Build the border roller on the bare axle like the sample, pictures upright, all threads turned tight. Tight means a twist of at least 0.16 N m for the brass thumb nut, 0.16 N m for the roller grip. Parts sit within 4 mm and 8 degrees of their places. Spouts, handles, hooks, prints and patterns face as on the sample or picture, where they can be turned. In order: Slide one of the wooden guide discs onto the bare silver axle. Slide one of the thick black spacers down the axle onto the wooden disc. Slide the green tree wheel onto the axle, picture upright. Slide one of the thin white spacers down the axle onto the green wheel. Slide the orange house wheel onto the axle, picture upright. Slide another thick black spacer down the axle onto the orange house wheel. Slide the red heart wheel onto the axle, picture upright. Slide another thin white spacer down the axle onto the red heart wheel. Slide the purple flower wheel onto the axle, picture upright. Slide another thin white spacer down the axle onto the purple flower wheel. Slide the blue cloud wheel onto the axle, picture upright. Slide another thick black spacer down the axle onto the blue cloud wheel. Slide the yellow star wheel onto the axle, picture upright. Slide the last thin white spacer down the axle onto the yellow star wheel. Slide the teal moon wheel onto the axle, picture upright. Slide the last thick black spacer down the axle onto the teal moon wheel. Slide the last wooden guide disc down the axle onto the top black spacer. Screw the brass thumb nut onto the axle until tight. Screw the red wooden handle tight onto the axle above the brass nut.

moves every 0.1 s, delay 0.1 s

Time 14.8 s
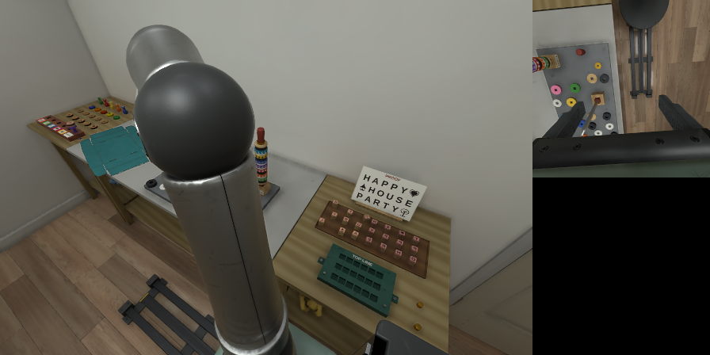C542 R442590373500600500448500415110e485526293 E442542

hold
R500497500
R500491500e500491500
R500483500e500482500
R500477500e500478500
R500474500e500479500
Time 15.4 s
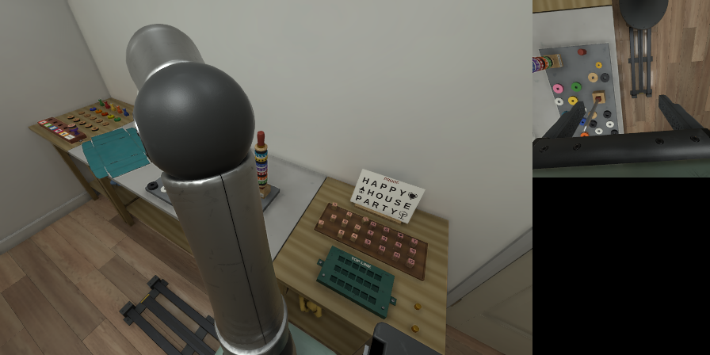C542 R442590373500600500448500415110e485528293 E442542

R500477500e500480500
R500481500e500480500
R500483500e500480500
R500488500e500482500
hold
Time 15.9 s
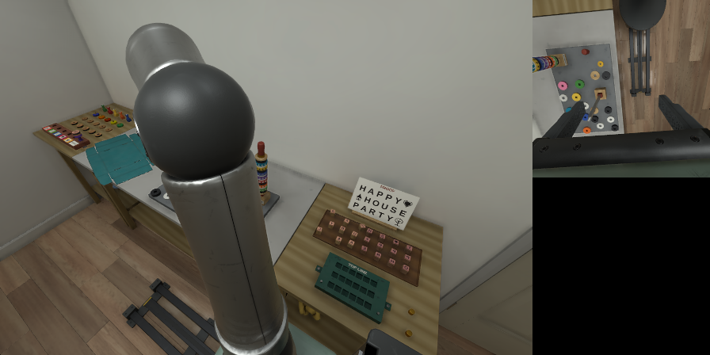C542 R442590373500600500448500415110e485526293 E442541

hold
hold
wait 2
B500500499
B503500495
B506500489
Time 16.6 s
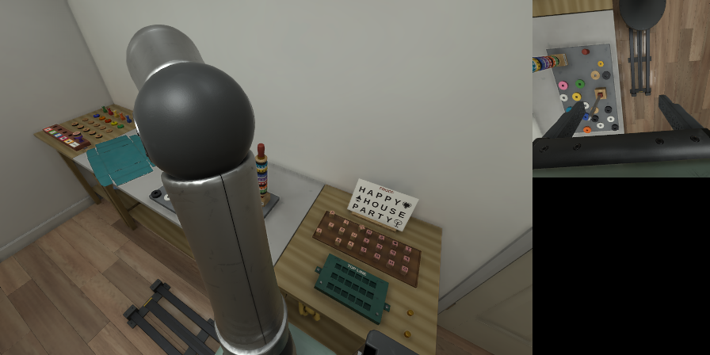C542 R442590373500600500448500415110e485526293 E442542

B510500482
B513500475
B517500469
B521501463
B525502457
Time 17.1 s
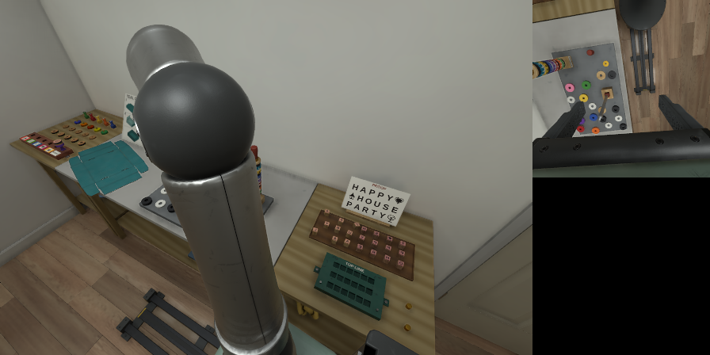C542 R442590373500600500448500415110e485526293 E442542

B528503452
B532505447
B536506442
B540509437
B543512433
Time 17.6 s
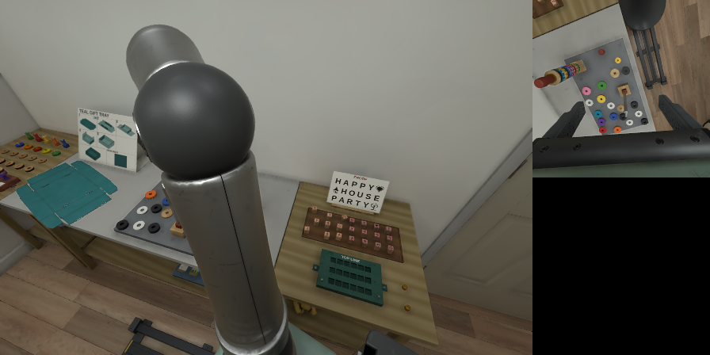C542 R442590373500600500448500415110e485526294 E442542

B546515429
B547519426
B549522423
B550526422
B550531420
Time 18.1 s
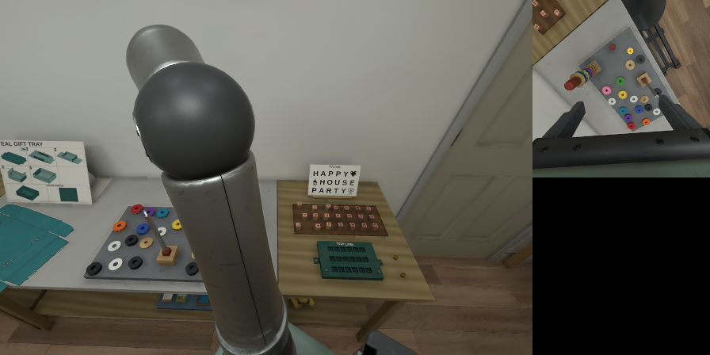C542 R442590373500600500448500415110e482526294 E442542

B550535418
B548538418
B544541418
B541543419
B538544420
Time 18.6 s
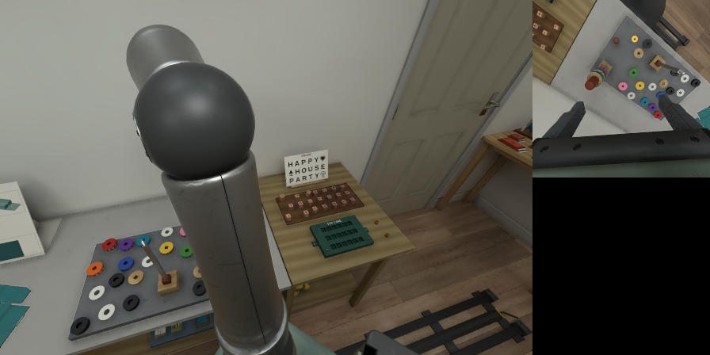C542 R442590373500600500448500415110e482526293 E442542

B534546421
B530546422
B526545426
B521544429
B517542433
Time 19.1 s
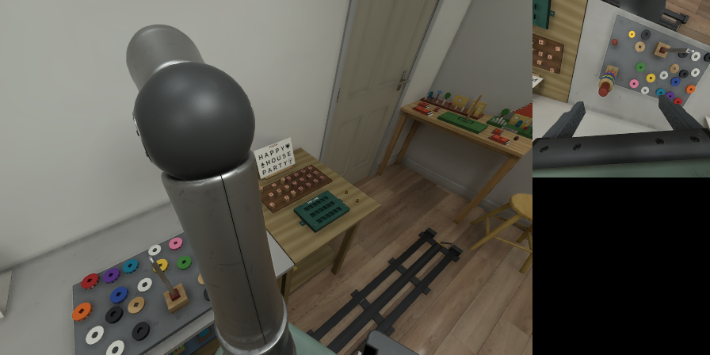C542 R442590373500600500448500415110e485526293 E442542

B514539436
B511536441
B508532446
B506528451
B504525456
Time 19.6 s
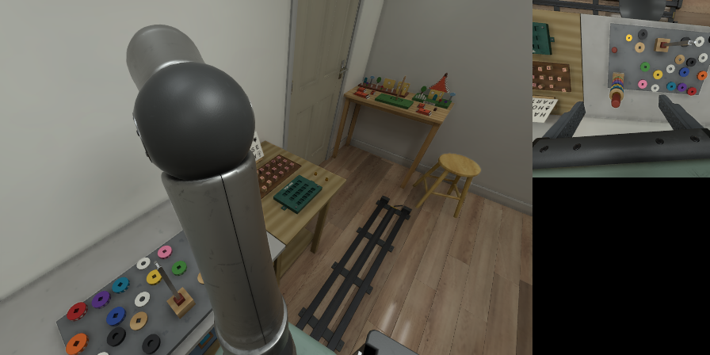C542 R442590373500600500448500415110e485526294 E442542

B502521462
B501518468
B501514474
B501510480
B500507487
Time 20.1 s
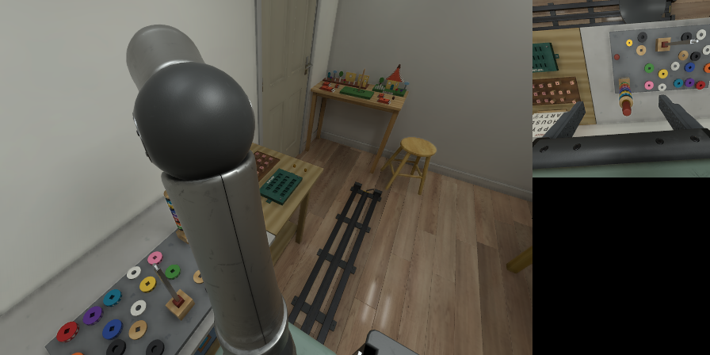C542 R442590373500600500448500415110e485526293 E442542

B500503494
hold
hold
hold
hold
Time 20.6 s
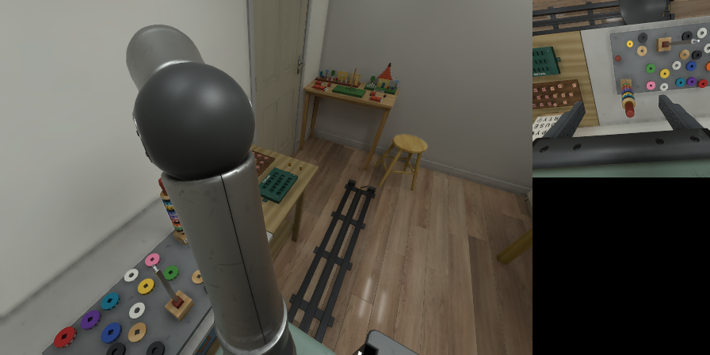C542 R442590373500600500448500415110e485526293 E442542

hold
hold
hold
E510503
E535509
E567518
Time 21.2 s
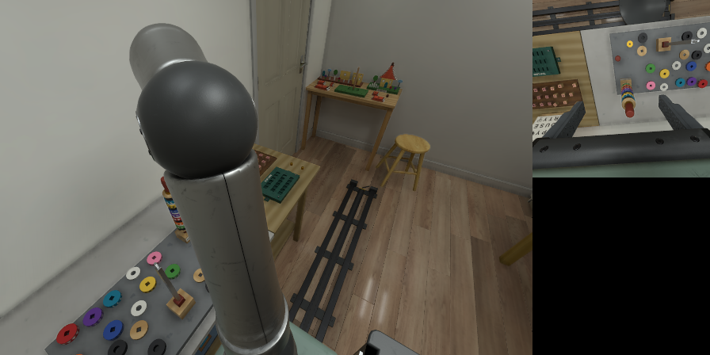C543 R449590376500600500444500417110e488526294 E444542

E596526
E612530
E609529
E588523
E555515
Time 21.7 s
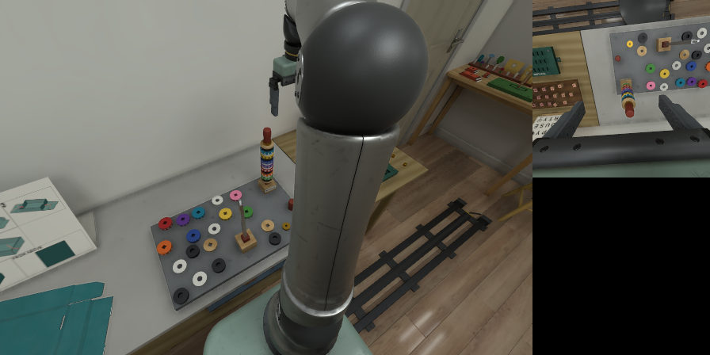C551 R527587383500600500411500454110e522523293 E473550

hold
hold
hold
hold
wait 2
R489503497498500499500
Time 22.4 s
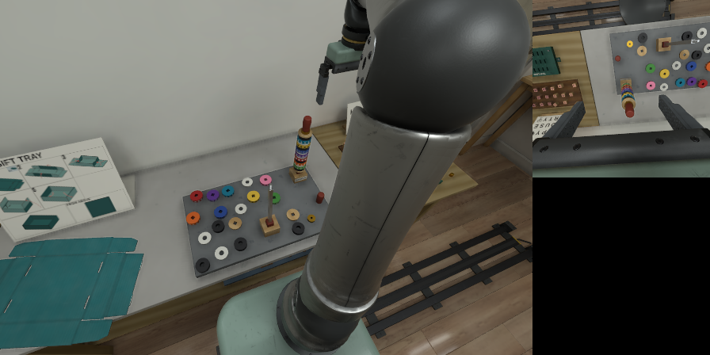C553 R548586379500600500406500467110e530522290 E481552

R476507493496500498500
R463510491493500498500
R456512489492500497500
R452514488491499497500
R452513487491499497500
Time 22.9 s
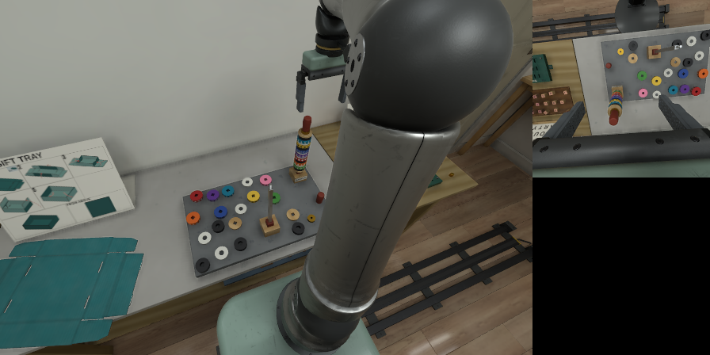C553 R530591374504599489406500467110e526522291 E481552

R453513487491500497500
R452513488491500497500
R452513488491500497500
R453514488491500498500
R453514487491500498500
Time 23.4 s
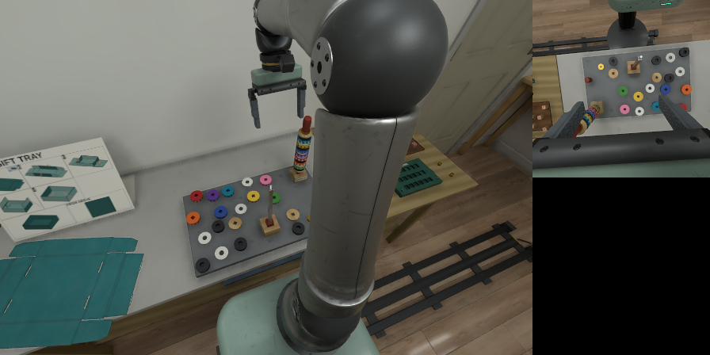C553 R506598368510596474406501466110e521524297 E481552

R454512488492500497500
R462510490493500498500
R474508493495500499500
R487504497
hold
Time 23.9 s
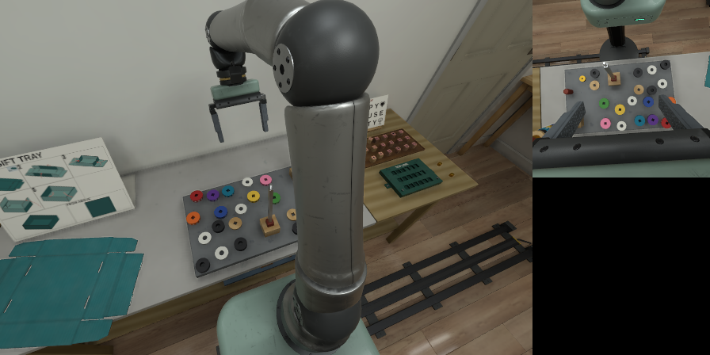C553 R484604362514591461406500466110e514529306 E481552

hold
hold
R506512499498499499460
R513526498497499499460
R519537498496500499460
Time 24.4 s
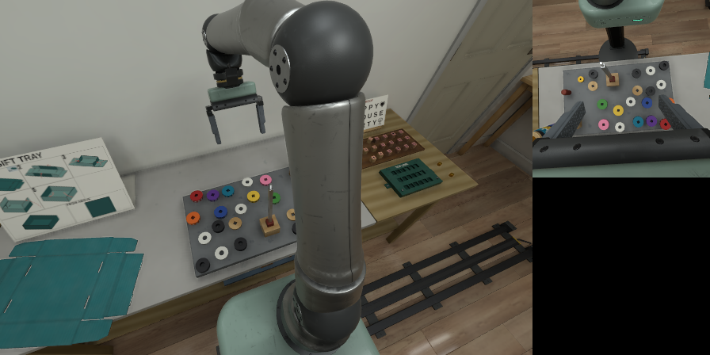C553 R484606361515590459406500466110e513529307 E481552

R523543497495500498482
R524546497495500498500
R524547497495500498500
R523547497496500498500
R523547497496500498500
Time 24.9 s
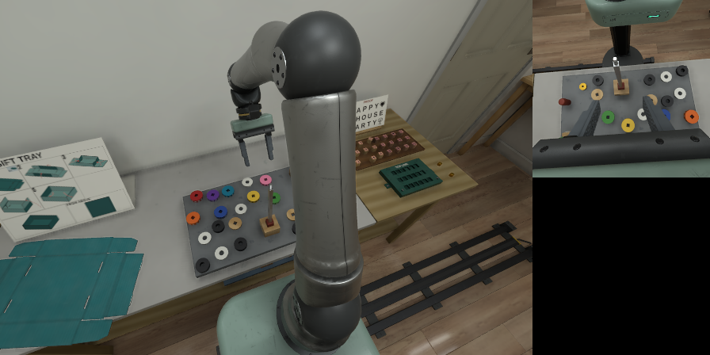C553 R496630360518585451406500465063e514534316 E481552

R524547497495500499500
R524546497495500499500
R523546497496500498500
R523546497496500498500
R523547497495499498500
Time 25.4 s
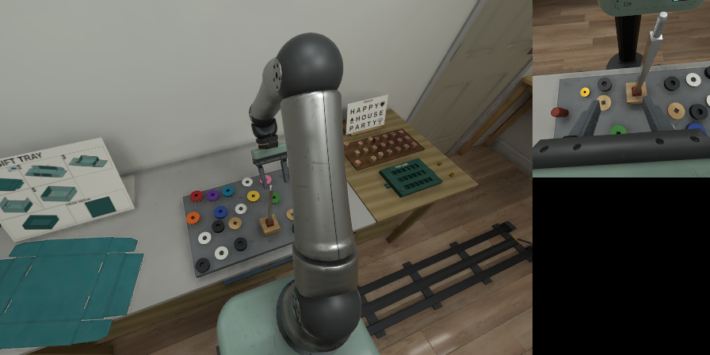C553 R510656358520580443406500466063e515545330 E481552

R523547497495499498500
R523546497496500498500
R523544497496500498500e509533525
R519536497497500499500e508529520
R513526498498500499500e504521513
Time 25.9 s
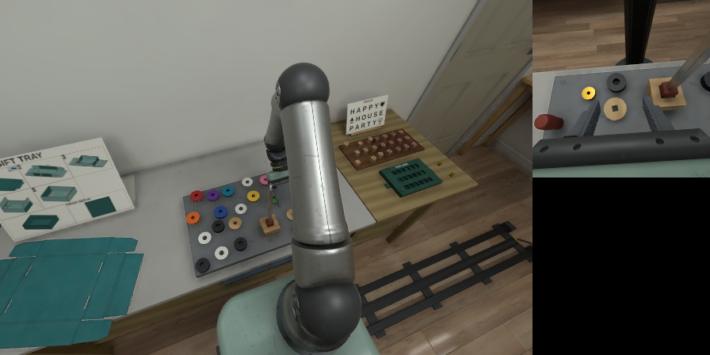C553 R523682356524573436406500465063e518563346 E481552

R506513499
R502504500
hold
hold
R501510497
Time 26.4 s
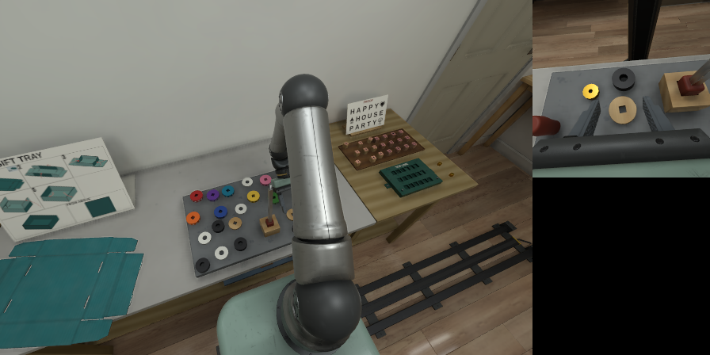C553 R526689355524572435406500465063e519569350 E481552

R502519494
R502519496
R501514498
R500508499
hold
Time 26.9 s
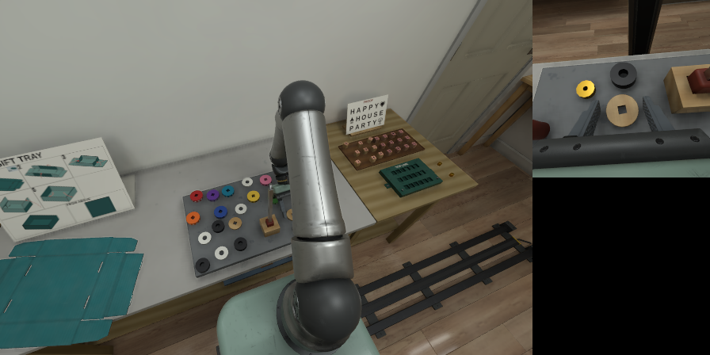C553 R527697354524572435406500465063e518574352 E481552

R500501501
R500500501500500500476
R500500500
hold
hold
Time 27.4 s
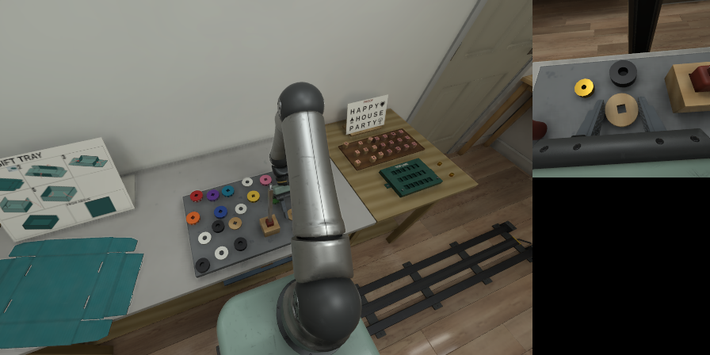C553 R527698354524572435406500465049e518574353 E481552

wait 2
R499487500
R498473500
R495460498500501500500
R492452498500502500500
R489447497499503500500
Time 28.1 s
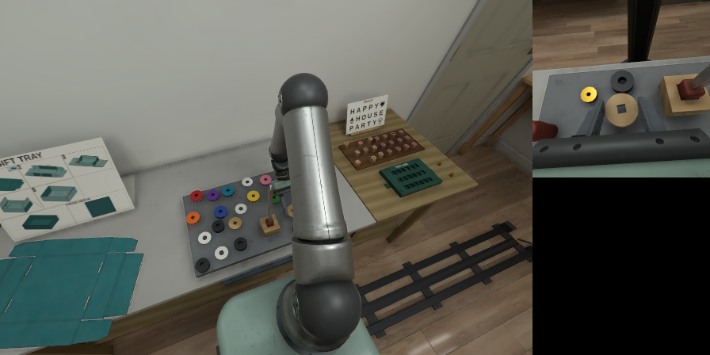C553 R526687353524572435406500466049e518566348 E481552

R487448496499504500500
R486448496499504500500
R487447496499503500500
R489447497499503500500
R491447497
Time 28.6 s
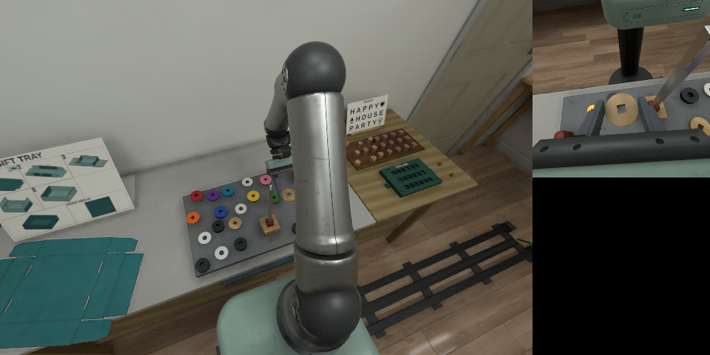C553 R518654351519572433404500472049e519543329 E481552

R493447497500502500500
R492449496500502500500
R484456488499502500500
R474466481
R472482480499501500500
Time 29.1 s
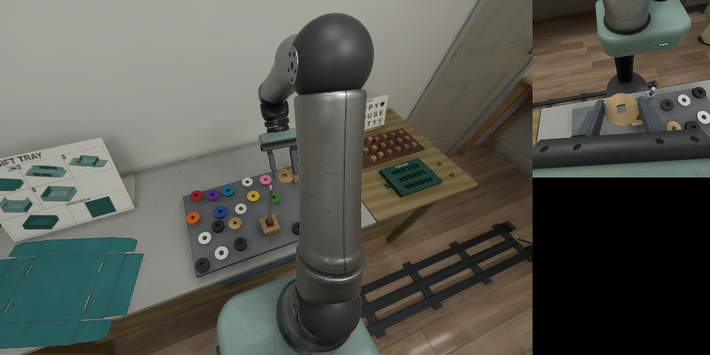C553 R513629348517572433403500476049e519534316 E481552

R477495483
R487500491
R496501497500501500500
R500501500
hold
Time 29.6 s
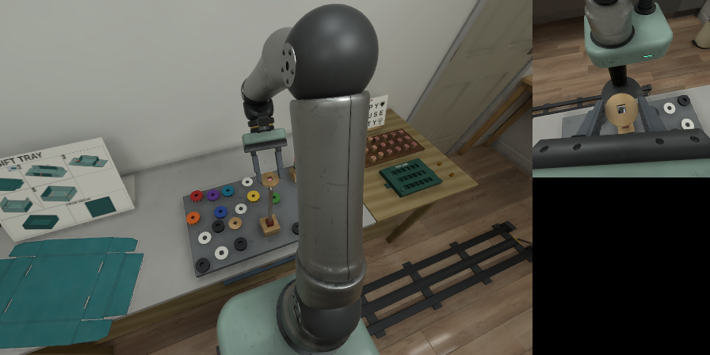C553 R503625341516572432403500477049e517531311 E481552

hold
R501504498
R502508497
R501512498
R500515500
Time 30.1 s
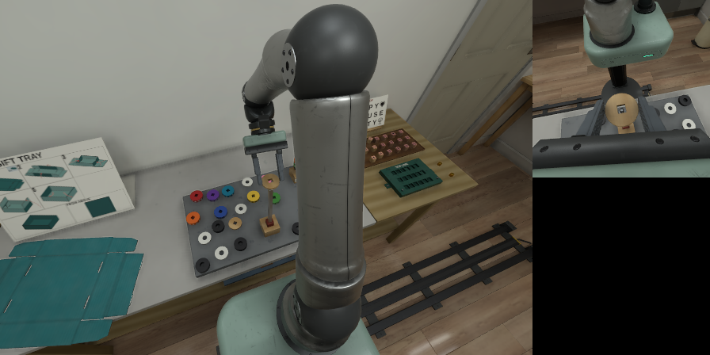C553 R504626340516572432403500477049e517531311 E481552

R500516500
R500517500
R500523500
R500532501
R500542501
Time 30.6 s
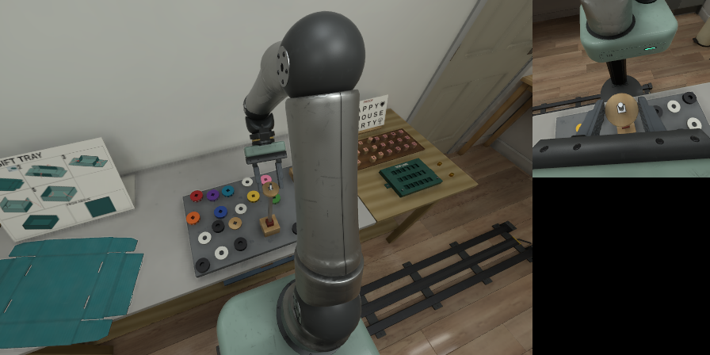C553 R504637340516572432403500477049e515534316 E481552

R500550500
R500554500
R500554500
R500553500
R500551500
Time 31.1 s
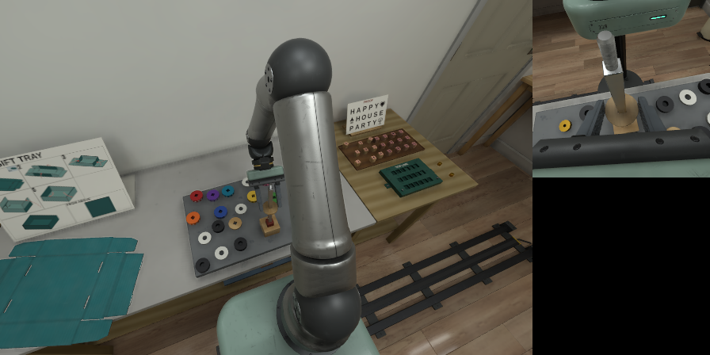C553 R504664340516571432403500477049e512547332 E481552

R500539500
R500524500
R500512500
R500505501500500500514
Re504501502
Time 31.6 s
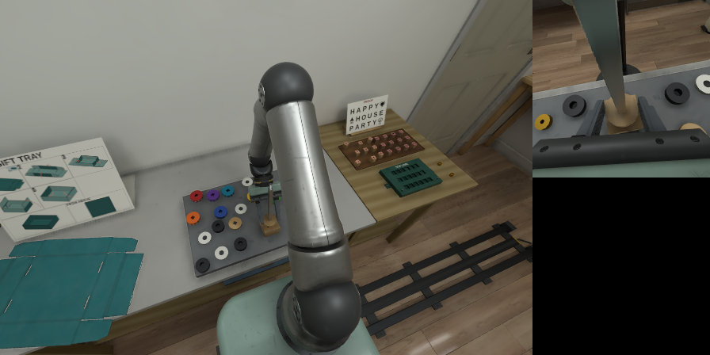C553 R504683340516572432403500477049e509560342 E481552

R500500500
hold
hold
hold
hold
R494498512
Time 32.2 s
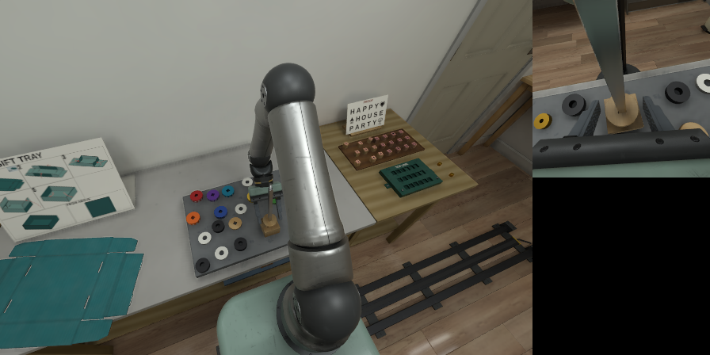C553 R504683340516571432403500477063e510560343 E481552

R486496523
R472494518500499500500
R460492505501498500496
R457496488
R461502473500499500500
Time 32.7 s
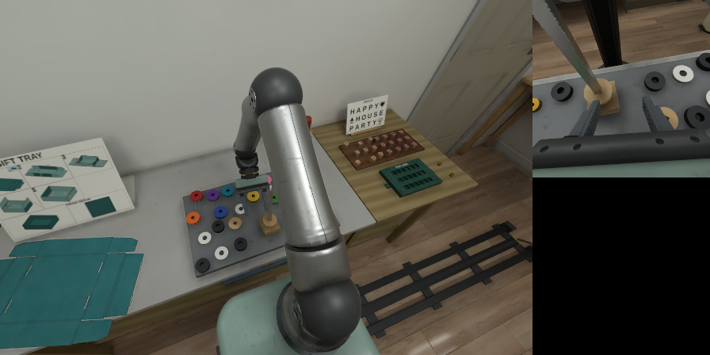C553 R489680346517572433403500475059e505562343 E481552

R471511463
R480519460500499500500
R490519467
R495515476
R498508488
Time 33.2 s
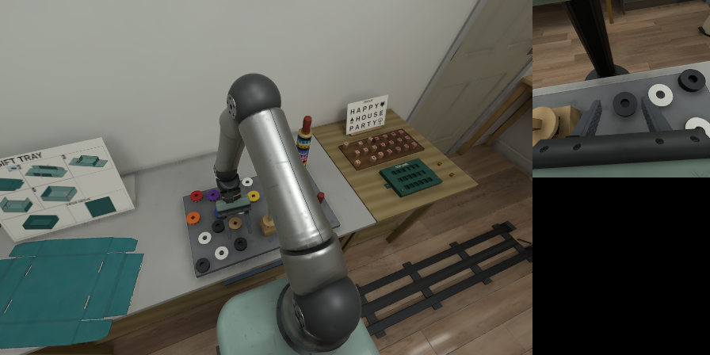C553 R477688326519572433404501474059e494564340 E481552

hold
hold
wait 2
R501511497
R502520494
R502519495
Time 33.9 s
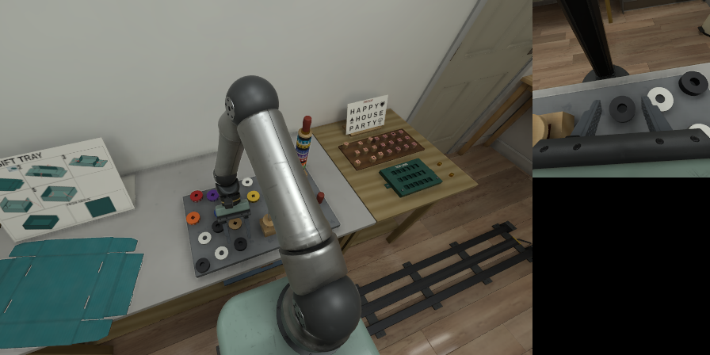C553 R477691325518572433404500474059e493565341 E481552

R501513498
R500508500
R499504500
hold
R500500500
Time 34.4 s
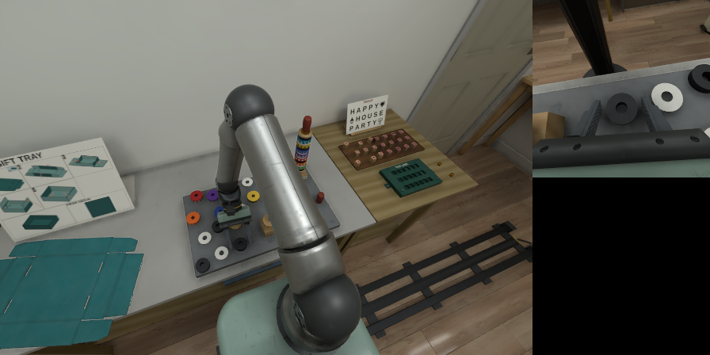C553 R478698324519572433404500474059e491571344 E481552

R500500500500500501476
hold
hold
hold
hold
hold
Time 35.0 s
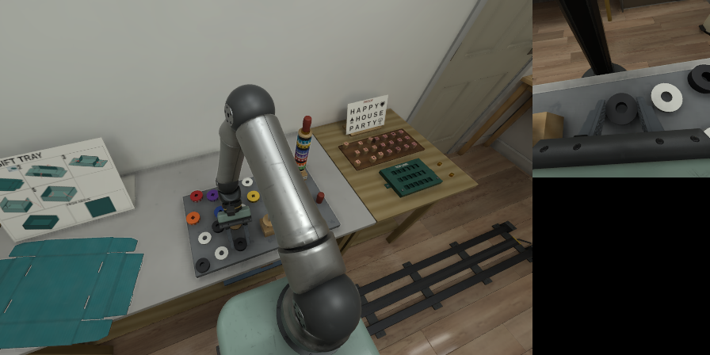C553 R477698324518572433404499474045e492571344 E481552

R501486500
R502471501
R504458503
R506450504499499499500
R509447505499498499500
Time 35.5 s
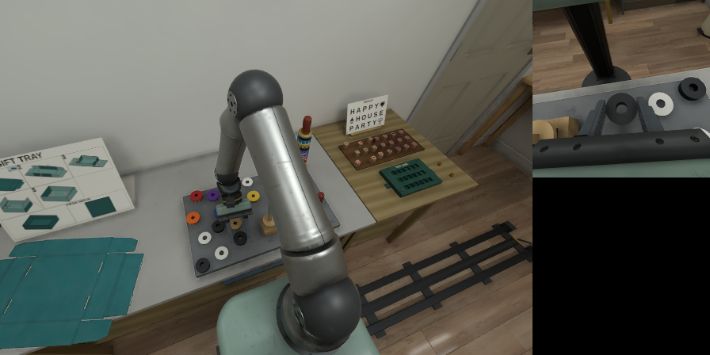C553 R479683325518572433404500474045e495561339 E481552

R511448506500497500500
R512448507
R512447507499498499500
R511447507
R511448507
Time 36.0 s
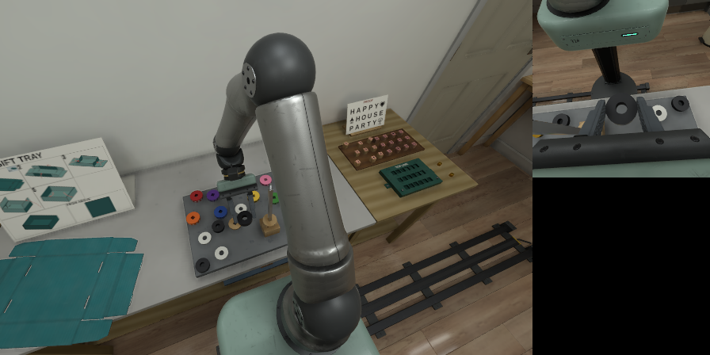C553 R485654328521572434405500470045e504541323 E481552

R512448508
R513450510499501500500
R522458516
R530468522
R531483523
